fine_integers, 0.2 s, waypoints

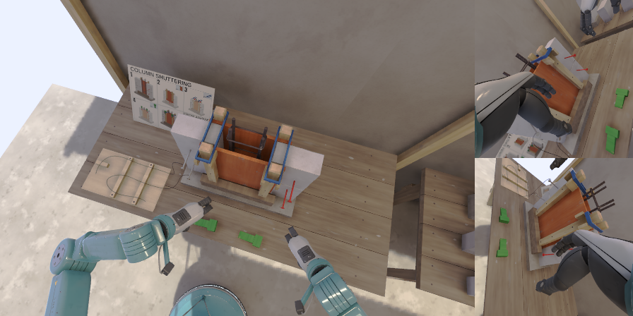R 498 -195 387, 10 -18 -98, 72 69 -5, 72, tips 15 4 124, 21 90 126, 4 91 126. L 495 126 426, 15 -1 -99, -83 54 -13, 72, tips 15 -3 125, 21 -90 126, 4 -90 125. Base. Camera 423 -6 1203, 35 9 -93, 30 -95 2
49761,-19548,38731,11533,27418,-1890,7176,1483,359,12441,2123,9018,12557,430,9051,12555,49516,12640,42553,-14442,26417,-1251,7217,1516,-321,12463,2075,-9044,12575,420,-9031,12548,0,0,0

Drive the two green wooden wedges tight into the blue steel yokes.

49967,-17942,32989,14391,26857,-1186,7210,1491,287,12439,2119,9038,12556,434,9031,12554,50031,12246,36239,-17409,25428,-440,7280,1521,-308,12461,2072,-9066,12573,417,-9043,12577,-2,2,0
